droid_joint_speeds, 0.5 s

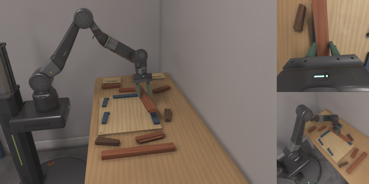R joints -2 47 76 -26 58 100, 641 -119 92, 3 -37 -93, -99 -10 1, 45. Torso joints 469. Base. Camera 465 -1267 655, 11 90 -43, 99 -14 -3

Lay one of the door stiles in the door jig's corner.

[0.07, 0.04, 0.01, 0.01, -0.01, 0.12, 0.72, 0.000, 0.000, 0.000, 0.000]
